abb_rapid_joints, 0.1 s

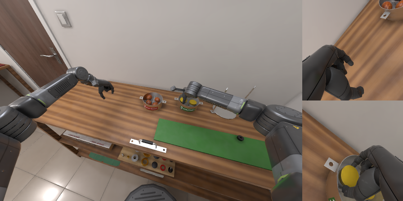R joints 79 47 -84 88 38 -67 72, 625 -303 50, 11 -6 -99, 93 -35 13, 30, tips 15 16 124, 15 77 125, 6 45 65, -10 42 57, -22 41 52. L joints 85 34 -78 55 95 -58 -25, 671 226 98, 0 0 -100, -76 65 0, 35, tips 15 -12 124, 15 -81 125, 6 -43 74, -10 -40 66, -21 -39 60. Torso joints 265. Base. Head -6 39. Camera 110 -9 541, 73 -8 -68, -10 -99 1
T_ROB_R: MoveAbsJ [78.6,47.1,-84.0,87.8,37.7,-67.1,71.7], vmax, fine, tool0;
T_ROB_R: g_MoveTo 30.0;
T_ROB_R: Set_thumb [14.9,15.7,123.9];
T_ROB_R: Set_index [14.8,76.6,125.1];
T_ROB_R: Set_middle [6.5,44.7,64.7];
T_ROB_R: Set_ring [-10.5,41.9,57.2];
T_ROB_R: Set_little [-21.8,41.3,52.3];
T_ROB_L: MoveAbsJ [85.2,34.0,-77.5,54.8,94.6,-57.9,-25.0], vmax, fine, tool0;
T_ROB_L: g_MoveTo 35.5;
T_ROB_L: Set_thumb [14.7,-12.0,124.3];
T_ROB_L: Set_index [14.8,-81.4,125.4];
T_ROB_L: Set_middle [6.4,-43.5,74.2];
T_ROB_L: Set_ring [-9.6,-39.9,65.9];
T_ROB_L: Set_little [-20.9,-39.1,59.7];
Set_torso [265.4];
Set_base [0.0,0.0,0.0];
Set_head [-5.8,39.1];

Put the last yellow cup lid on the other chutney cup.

T_ROB_R: MoveAbsJ [79.7,45.4,-83.3,83.5,44.4,-68.1,66.4], vmax, fine, tool0;
T_ROB_R: g_MoveTo 15.0;
T_ROB_R: Set_thumb [15.4,22.5,123.2];
T_ROB_R: Set_index [15.6,70.9,124.6];
T_ROB_R: Set_middle [6.5,44.2,65.1];
T_ROB_R: Set_ring [-10.2,41.8,57.3];
T_ROB_R: Set_little [-21.2,40.8,52.7];
T_ROB_L: Set_thumb [14.7,-12.1,124.3];
T_ROB_L: Set_index [14.8,-81.6,125.4];
T_ROB_L: Set_middle [6.4,-43.5,73.7];
T_ROB_L: Set_ring [-9.7,-39.9,65.9];
T_ROB_L: Set_little [-20.7,-39.1,59.8];
Set_base [-0.1,-0.2,0.0];
Set_head [-5.9,39.1];
